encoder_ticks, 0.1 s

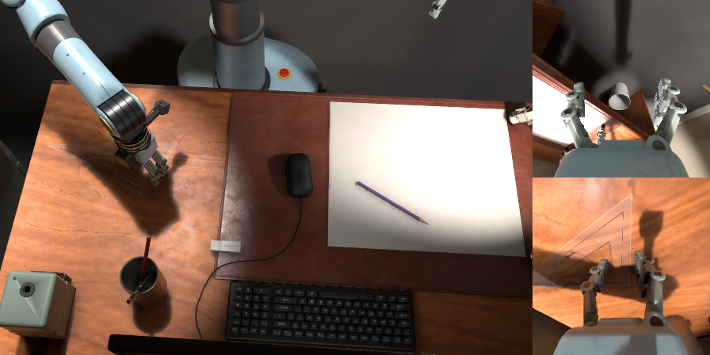R joints -8 48 91 47 -81 71, 328 -513 759, 0 0 -100, 94 34 0, 44. L joints 27 0 90 0 -115 0, 500 241 870, 0 0 -100, 0 100 0, 104. Torso joints 488. Camera 909 -666 1850, -33 28 -90, 66 75 -1
1956,2589,3082,2588,1124,2855,44,2351,2048,3069,2048,740,2048,104,488

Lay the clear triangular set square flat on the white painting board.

1957,2588,3080,2588,1123,2854,30,2351,2048,3069,2047,739,2048,104,488
